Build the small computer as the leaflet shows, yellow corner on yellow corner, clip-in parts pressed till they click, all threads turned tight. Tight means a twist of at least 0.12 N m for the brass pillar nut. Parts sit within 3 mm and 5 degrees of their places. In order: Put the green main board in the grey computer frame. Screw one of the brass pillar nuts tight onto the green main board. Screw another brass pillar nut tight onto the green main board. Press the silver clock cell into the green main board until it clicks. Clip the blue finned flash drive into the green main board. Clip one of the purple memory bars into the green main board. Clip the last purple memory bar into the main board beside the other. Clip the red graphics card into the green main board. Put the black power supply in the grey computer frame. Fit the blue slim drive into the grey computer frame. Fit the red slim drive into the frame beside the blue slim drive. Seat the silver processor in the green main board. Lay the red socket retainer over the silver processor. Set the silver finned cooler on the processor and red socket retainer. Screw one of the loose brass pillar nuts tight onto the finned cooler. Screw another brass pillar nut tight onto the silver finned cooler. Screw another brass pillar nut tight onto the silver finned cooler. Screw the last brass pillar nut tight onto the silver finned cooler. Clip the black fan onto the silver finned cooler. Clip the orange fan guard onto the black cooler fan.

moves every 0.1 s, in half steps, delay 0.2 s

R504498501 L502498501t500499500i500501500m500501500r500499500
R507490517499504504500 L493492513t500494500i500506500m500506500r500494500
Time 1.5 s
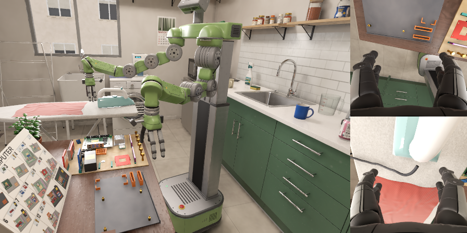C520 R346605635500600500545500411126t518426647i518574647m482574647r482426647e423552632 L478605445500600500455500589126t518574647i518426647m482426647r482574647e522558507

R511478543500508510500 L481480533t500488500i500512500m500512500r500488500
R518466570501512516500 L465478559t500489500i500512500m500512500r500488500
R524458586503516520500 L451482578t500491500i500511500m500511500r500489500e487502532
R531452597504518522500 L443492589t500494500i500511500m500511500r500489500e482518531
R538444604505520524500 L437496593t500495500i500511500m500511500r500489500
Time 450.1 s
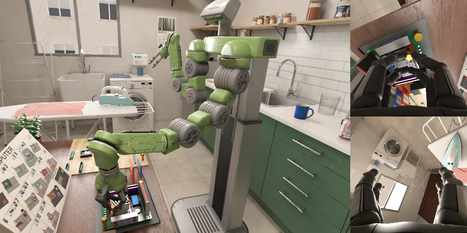C520 R469534661456562565445539426126t518426647i518574647m482574647r482426647e513568598 L450634396500599517400499507008t520512645i518488646m482496643r482505643e511581433

Li503531482
L501496507t499478488i503530482
Lt499481490i502526485m500521487r500478487
Lt500492497i501512495m500509496r500490496
Lt500501500i500500501m500499500r500501500
Lt500501500i500499500m500498500r500502500
Lt500501500i500499500m500497500r500503500
Lt500502500i500499499r500503500
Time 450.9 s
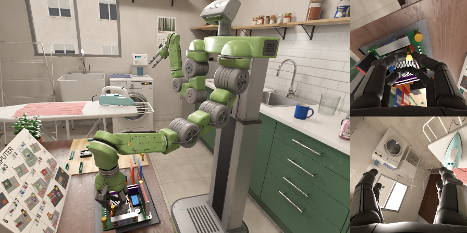C520 R470535661456562565445539426126t518426647i518574647m482574647r482426647e513568598 L450634396500599517400499507010t519514646i518488646m482494644r482507644e510581433

Lt500503500i500498499m500497500r500504500
Lt500503499r500503500
Li500499499r500501500
Lt500499500
hold
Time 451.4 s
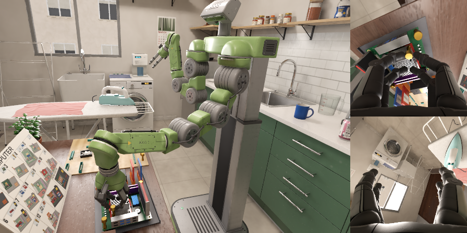C520 R470535662456562565445539426126t518426647i518574647m482574647r482426647e513568598 L450634397500599517400499507018t519518646i518484646m482490643r482511644e510581433

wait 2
Lt499501500i500499501m500496501r500504501
hold
Lr500503501
Lt500501500i500499500m500496501r500503501
Li500499500m500495502r500504502
Lt500501501i500498500
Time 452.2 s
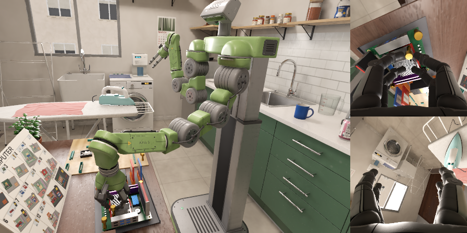C520 R470535662456562565445539426126t518426647i518574647m482574647r482426647e513568598 L450634397500599517400499507019t518518646i518483646m482486644r482514645e510581433

Lr500503501
L503500499m500498501
Lt500501500
Lr500501500
L502498501
hold
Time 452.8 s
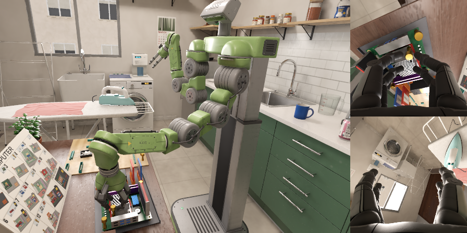C520 R470535662456562565445539426126t518426647i518574647m482574647r482426647e513568598 L450634396500599517400499507023t519519647i518481646m482481647r482519646e510581433

L501496503
L502488505500498500500
L499486506500480500500
L494490504500438500500
L490496498500402500500
L489498495500384500500
L492502494500400500500
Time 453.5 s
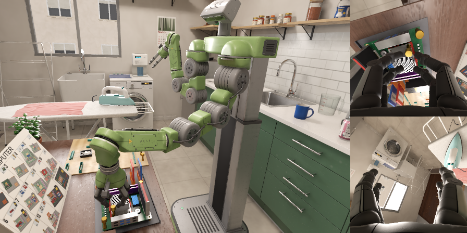C520 R469535662456562565445539426126t518426647i518574647m482574647r482426647e513568598 L449632397495599516402499478023t519519647i518481646m482481647r482519646e513581434

L495508496502444501500
L498510499502480501500
L502506501
hold
L503498499
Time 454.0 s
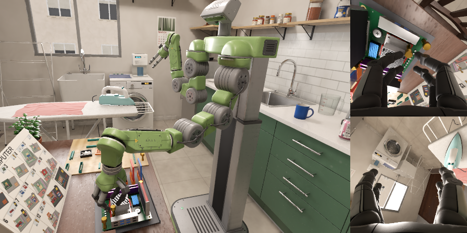C520 R470535662456562565445539426126t518426647i518574647m482574647r482426647e513568598 L446634396487598512430499429023t519519647i518481646m482481647r482519646e515583436

hold
Lt500496500i500504500m500505500r500496500
Lt500495500
Lt500495500i500504500m500505500r500496500
Lt500495500i500504500m500505500r500495500
Lt500500499i500499500m500505500
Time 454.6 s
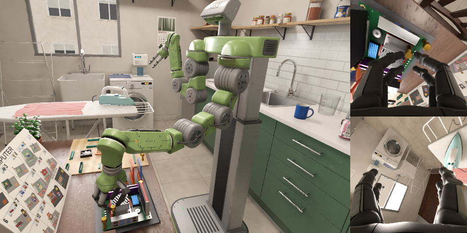C520 R470535662456562565445539426126t518426647i518574647m482574647r482426647e513568598 L447634396487598512430499429016t519516647i518483646m482485647r482516646e515583436

Lr500496500
Lt500495498i500505498m500504498r500497498
Lt500485495i500519493m500516492r500484493
Lt500477490i500531485m500527484r500473485
Lt500475487i500535481m500528482r500472483
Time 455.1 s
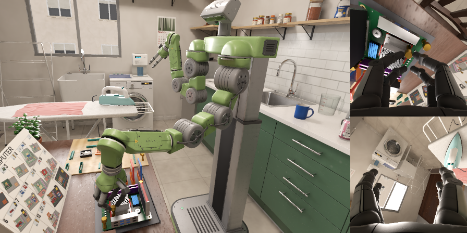C520 R469535662456562565445539426126t518426647i518574647m482574647r482426647e513568598 L446634396487598512430499429015t519514646i518484646m482491646r482510645e515583436

Lt500475487
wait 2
L502500501500502500500
hold
L502500501500502500500
L503500504500506500500
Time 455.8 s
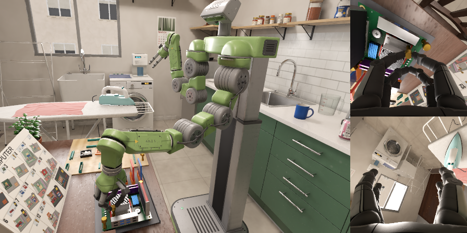C520 R470535662456562565445539426126t518426647i518574647m482574647r482426647e513568598 L447634396487598512429499430011t519513646i518486646m482496643r482506643e515583436

L505500504500518500500
L505500504500530500500
L506500505500538500500
L506500505500540500500t499478489i500531484m500522486r500478487
L506500505500538500500t499477488i500532483m500524485r500476486
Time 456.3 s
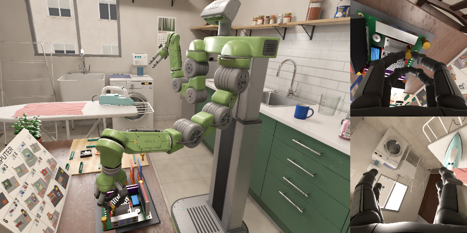C520 R469535661456562565445539426126t518426647i518574647m482574647r482426647e513568598 L447634396489598513419499441011t519512646i518486646m482496643r482506643e514583435

L506500505500538500500t498476487i500533481m500526484r500475484
L506500505500540500500
L507500503500540500500
L506500507502540501500
L507500508502540501500
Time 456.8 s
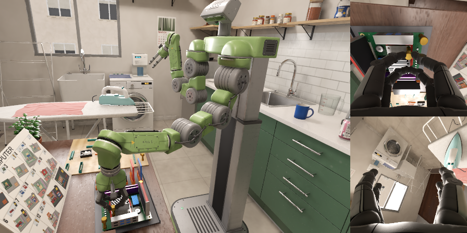C520 R469535661456562565445539426126t518426647i518574647m482574647r482426647e513568598 L448634396494599516404499472009t519512646i518487646m482496643r482506643e513582434

L507500508500540500500
L507500508500538500500
L504500511501524498500i501529483
hold
L503498512502502501500
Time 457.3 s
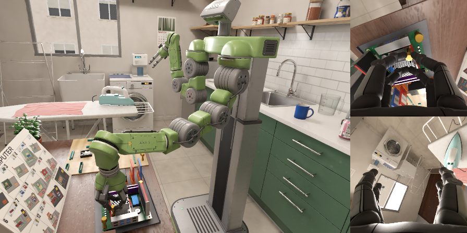C520 R469535661456562565445539426126t518426647i518574647m482574647r482426647e513568598 L450634396500599517400499506006t519511645i518489645m482496643r482506643e511581433

hold
Li501529484
hold
Li501529484
Li501529484
L502496505500500500500i501529484
Li501529484
Lt499477487i502528484
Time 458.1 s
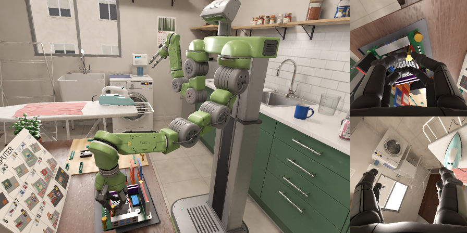C520 R469534661456562565445539426126t518426647i518574647m482574647r482426647e513568598 L450634396499599517400498507006t519511645i518489645m482496643r482506643e511581433

Li502528484
Lt499480489i501524487m500522486r500478487
Lt500491496i501511495m500510495r500490495
Lt500501500i500500501m500499500r500501500
Lt500501500i500499500m500498500r500502500
Lt499501500i500499500m500497500r500503500
Lt499501500i500498500m500497500r500503500
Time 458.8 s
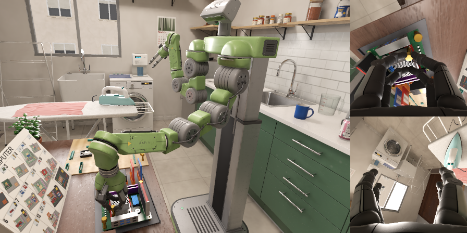C520 R470535661456562565445539426126t518426647i518574647m482574647r482426647e513568598 L450634396500599517400498507008t520512646i518488645m482495644r482507644e511580433

Lt499503499i500497499m500495500r500505500
Lt500505500i500495500m500491502r500507502
Lt500506500i500494500m500491502r500508502
Lt500503501m500492502
L503498499t500500501i500499501
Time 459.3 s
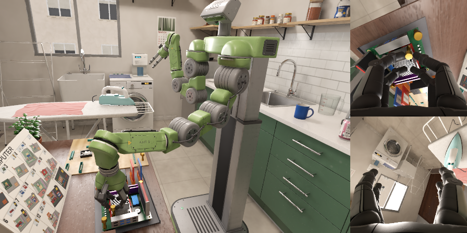C520 R470535662456562565445539426126t518426647i518574647m482574647r482426647e513568598 L450634397500599517400498507017t519517646i518484645m482489644r482513644e511580433

Lr500502501
hold
hold
hold
L503494504
L501492507500490500500
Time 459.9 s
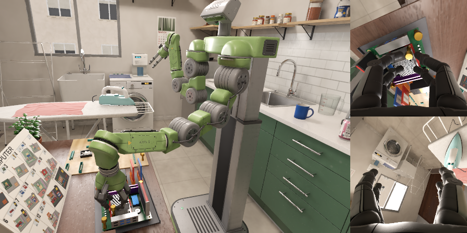C520 R469535662456562565445539426126t518426647i518574647m482574647r482426647e513568598 L450634396500599517400498507022t519519647i518481647m482481646r482519647e511580433

L494492508500452500500
L489496506500410500500
L488498501500388500500
L490500498500390500500
L494506499500430500500
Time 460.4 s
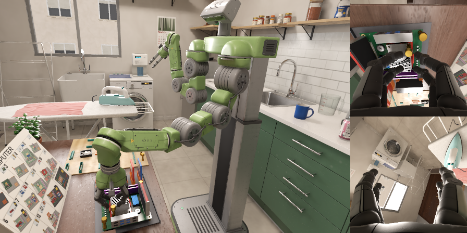C520 R469535662456562565445539426126t518426647i518574647m482574647r482426647e513568598 L448633398493599515407499465022t519519647i518481647m482481646r482519647e512581435

L500512500500472500500
hold
L503502499
hold
L502498501
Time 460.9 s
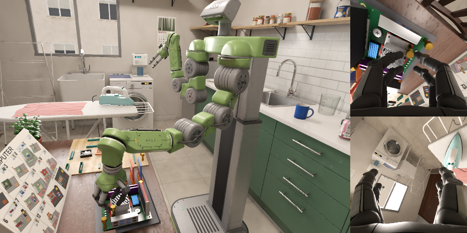C520 R469535662456562565445539426126t518426647i518574647m482574647r482426647e513568598 L447635397487599511429499429022t519519647i518481647m482481646r482519647e515583437

L502498501500496500500
L499498497500476500500
L497496492500452500500
L498496490500440500500
L498498490500440500500
L499498493500462500500
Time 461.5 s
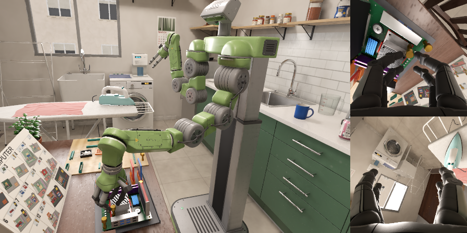C520 R469535662456562565445539426126t518426647i518574647m482574647r482426647e513568598 L446634396485599508447499415022t519519647i518481647m482481646r482519647e516583438

L501498498
hold
hold
Lt500494500i500505500m500504501r500495500
hold
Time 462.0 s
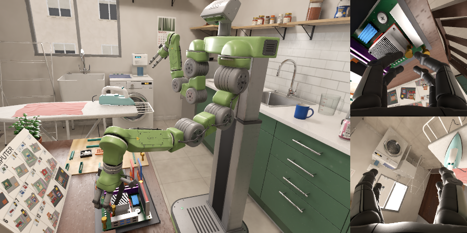C520 R469535662456562565445539426126t518426647i518574647m482574647r482426647e513568598 L445634395484599504467499406022t519519647i518481647m482481646r482519647e516583438

Lt500494500i500505500m500505500r500495500
Lt500499499i500505500m500506500r500495500
Li500501500m500506500r500495500
Lt500489495i500514494m500512495r500488495
Lt500479491i500526487m500523487r500477488
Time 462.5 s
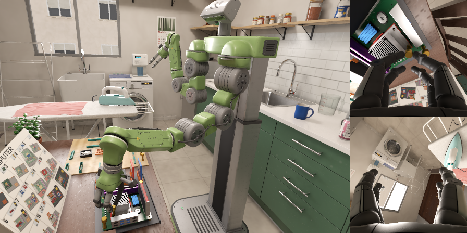C520 R470535662456562565445539426126t518426647i518574647m482574647r482426647e513568598 L445634395484599504467499406015t519516647i518485647m482487647r482513647e516583438

Lt500472486i500535479m500530480r500470481
Li500534480m500525483r500475483
Lm500525484r500475484
Lr500476485
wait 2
L502500501
hold
L504500502500502500500
L504500502500506500500
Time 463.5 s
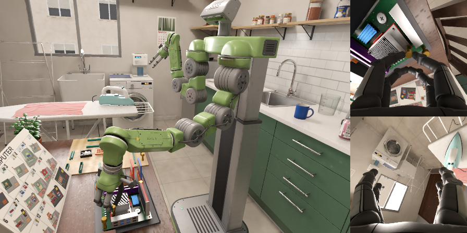C520 R470535662456562565445539426126t518426647i518574647m482574647r482426647e513568598 L445634395484599504467499406011t519513646i518486646m482495643r482505643e516583438

L503500504500516500500
L505500504500528500500
L505500504502534501500
L505500504502536501500
L506500505500536500500
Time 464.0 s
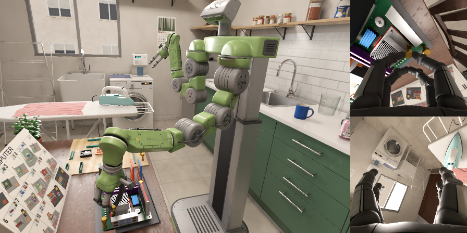C520 R469535662456562565445539426126t518426647i518574647m482574647r482426647e513568598 L446634395485599507451499413011t519513646i518486646m482495643r482505643e516583437

L506500505500536500500
L505500504500536500500
L506500505500536500500
L506500505499536502500
L505500503500536500500t497476488i501535480
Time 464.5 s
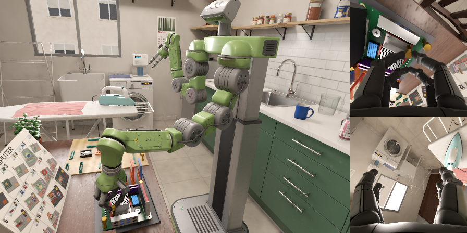C520 R470535662456562565445539426126t518426647i518574647m482574647r482426647e513568598 L446634396488599512426499432011t521513646i518486646m482495643r482505643e515582436

L504498506500536500500
L504498506500534500500i501534480
L501498507502522501500
Li501533480
L498498508i501533480
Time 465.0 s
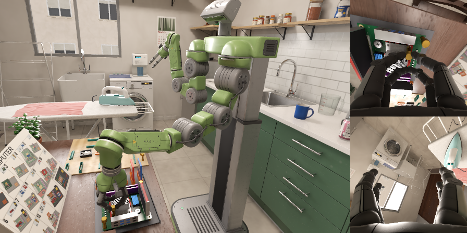C520 R469535661456562565445539426126t518426647i518574647m482574647r482426647e513568598 L448634396492599514410499455009t519512646i518487646m482495643r482505643e514581435

Li501533481
Li501532481
Li501532481
Li501532481
Li501532481
L501498503500500500500i501532481
Li501532481
Li501532481
Li501531481
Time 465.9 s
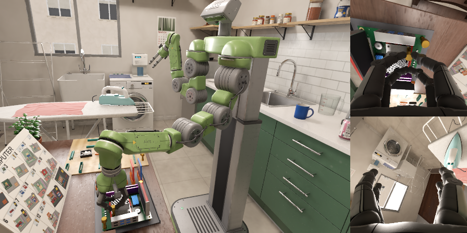C520 R470535661456562565445539426126t518426647i518574647m482574647r482426647e513568598 L448635396492599514410499456007t518512646i518489645m482495643r482505643e513581435

Lt500480490i501527485m500521488r500479488
Lt500491497i501512495m500509496r500491496
Lt500501500i500500501m500499500r500501500
Lt500501500i500499500m500498500r500502500
Lt500501500i500499500m500497500r500503500
Lt500501499i500498499
Lt500504499i500496499m500495500r500505500
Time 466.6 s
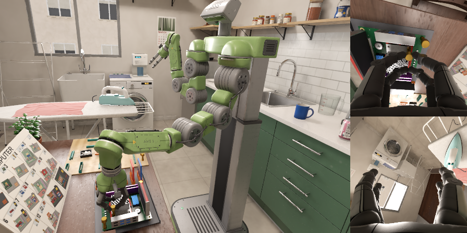C520 R470535662456562565445539426126t518426647i518574647m482574647r482426647e513568598 L448634396492599514410499456012t519515647i518486646m482492644r482508644e513581435

Lt500505500i500495500m500492502r500508502
Lt500505500i500494500m500491502r500509502
Lt500502500i500497501r500507502
Lm500496501
Lt500499500r500502501
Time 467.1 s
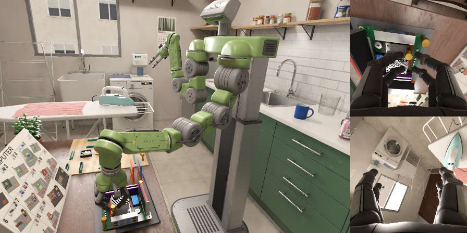C520 R470535662456562565445539426126t518426647i518574647m482574647r482426647e513568598 L448634396492599515410499456023t519520646i518481646m482484645r482516645e513581435

Li500501500
Lm500499501r500501501
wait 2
L500480504t500501500i500499500m500498500r500501500
L497464512499498502500
L489458532499478502500m500499500
L482462558500456500500r500501500
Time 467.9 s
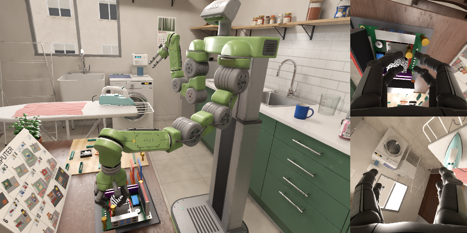C520 R469535661456562565445539426126t518426647i518574647m482574647r482426647e513568598 L448631397491599514410498456024t519520646i518480646m482480647r482520647e513580435

L476472584503432499500
L472482602502418501500
L475492610502410501500
L477494611500408500500
L481496610503408499500
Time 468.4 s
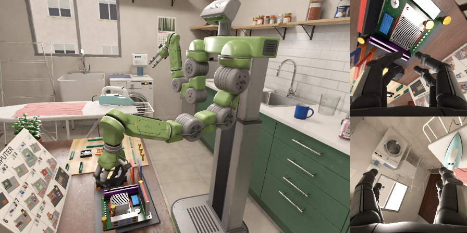C520 R470535662456562565445539426126t518426647i518574647m482574647r482426647e513568598 L441625418484599506451498413025t519520646i518480646m482480647r482520647e517582449

L484496610503408499500
L489498608502408501500
L494500608502408501500
L498500607502408501500
L502500607502408501500
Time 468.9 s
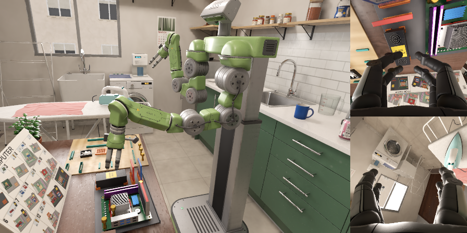C520 R469535662456562565445539426126t518426647i518574647m482574647r482426647e513568598 L437624444483598494523498403025t519520646i518480646m482480647r482521647e520582462

L505500606502408501500
L510500606502408501500
L512498605502406501500
L517498605502406501500e480468543
L522498603502408501500e480472542
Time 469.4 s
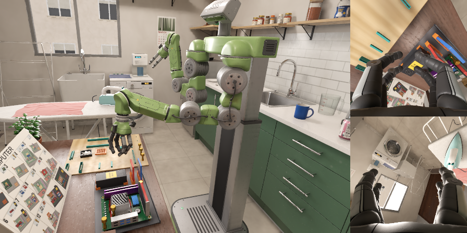C520 R469535662456562565445539426126t518426647i518574647m482574647r482426647e513568598 L438625474494598483591499458025t519520646i518480646m482480647r482521647e519574477

L527500603502408501500e480486542
L531502603502408501500e483490541
L535504603502408501500e486496540
L538504602502408501500e494490537
L543508600502408501500e497498534
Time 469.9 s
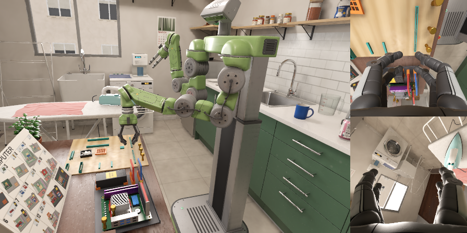C520 R469535662456562565445539426126t518426647i518574647m482574647r482426647e513568598 L445625502507598484593500538025t519520646i518480646m482480647r482521647e514570488

L544508594502412501500e503500530
L545516583502422501500e508510526
L532524559502444501500e508512517
L520532532500468500500
L508522511500486500500
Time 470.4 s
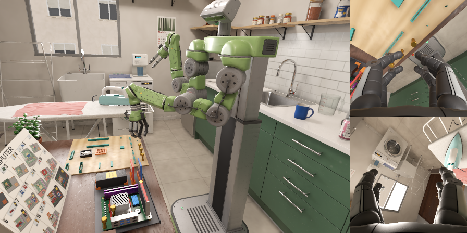C520 R469535662456562565445539426126t518426647i518574647m482574647r482426647e513568598 L455628524515599491549500587025t519520646i518480646m482480647r482521647e515570494

L504508502
hold
L503500499502500501500
hold
hold
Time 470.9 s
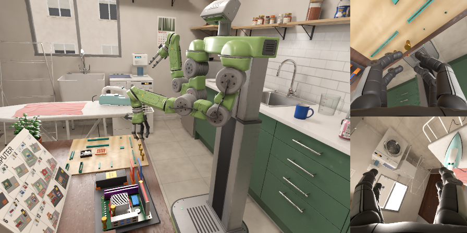C520 R469535662456562565445539426126t518426647i518574647m482574647r482426647e513568598 L457632526515599493541500591025t519520646i518480646m482480647r482521647e516572496

hold
hold
L502498496
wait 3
L503516495
L503532493
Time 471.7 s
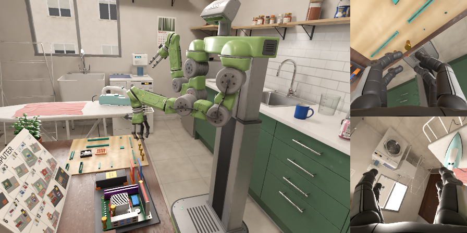C520 R469535662456562565445539426126t518426647i518574647m482574647r482426647e513568598 L457632526515599493541500591025t519520646i518480646m482480647r482521647e516572495

L503540493
L502534496500500500500
L503526499
L502518501
hold
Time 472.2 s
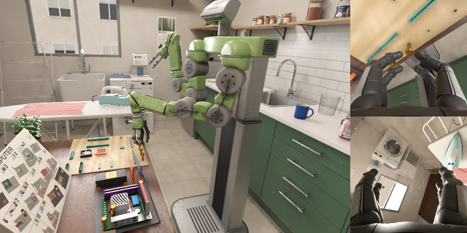C520 R469535662456562565445539426126t518426647i518574647m482574647r482426647e513568598 L457641525516598493541500591025t519520646i518480646m482480647r482521647e516576495

L503502499
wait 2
Lt500498500i500503500m500503500r500497500
Lt500493500i500508500m500505500r500494500
Lt500491500i500507500m500505500
Lt500496500m500505500r500494500
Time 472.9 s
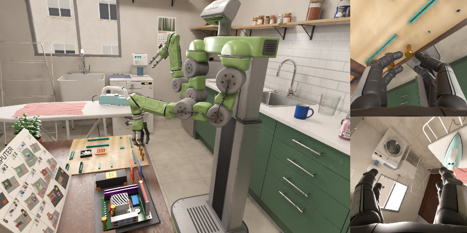C520 R469535662456562565445539426126t518426647i518574647m482574647r482426647e513568598 L457642525516599493541500591023t519519646i518481647m482481647r482519647e516577495

Lt500501500i500500499m500505500r500494500
Lt500498499i500504499m500502499r500498499
Lt500493498i500508497m500506497r500494497
Lt500490496i500513495m500510495r500491495
Lt500489496i500515494m500510495r500490495
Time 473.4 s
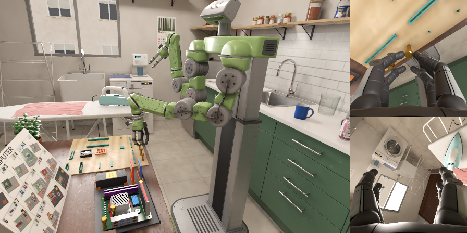C520 R469535662456562565445539426126t518426647i518574647m482574647r482426647e513568598 L457642525516599493541500591016t519516647i518484647m482487647r482512647e516577495

Lm500507497
Lr500495498
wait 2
L501482498
L500462496500498500500
L495442487500496500500
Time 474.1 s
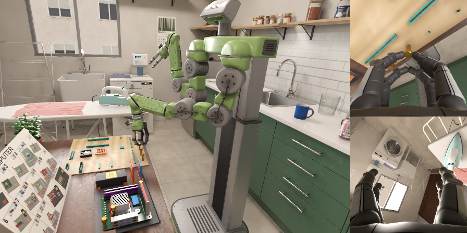C520 R469535662456562565445539426126t518426647i518574647m482574647r482426647e513568598 L457642525516598493541500591012t519513646i518485646m482493643r482506643e516576495

L488432470500492500500
L475430444500486500500
L467438420500478500500
L462450402501474498500
L465460397500474500500
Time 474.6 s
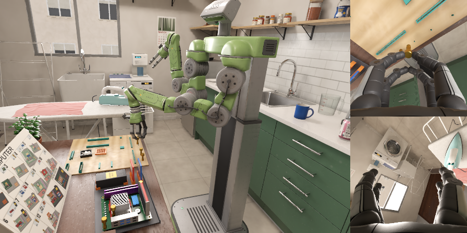C520 R470535662456562565445539426126t518426647i518574647m482574647r482426647e513568598 L453627517516599494534500594012t519513646i518485646m482493643r482506643e514567490

L469466392498472499500
L476472391498470499500
L482476388498470499500
L489482387499470502500
L495486385499470502500
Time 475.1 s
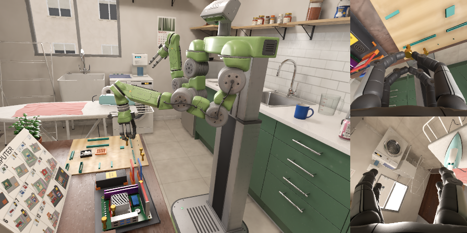C520 R469535662456562565445539426126t518426647i518574647m482574647r482426647e513568598 L444618490518598499509499600012t519513646i518485646m482493643r482506643e509560479

L504492385500470500500
L510494385498470499500
L518496387498470499500
L524498388497470501500
L533498387499470502500
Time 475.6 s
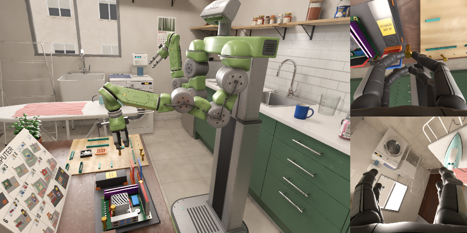C520 R469535662456562565445539426126t518426647i518574647m482574647r482426647e513568598 L444615461517598504481500598011t519513646i518486646m482493643r482506643e510559466

L539498390500470500500
L544500393500472500500
L546506402498474499500
L545512415498476499500
L535520439498484499500
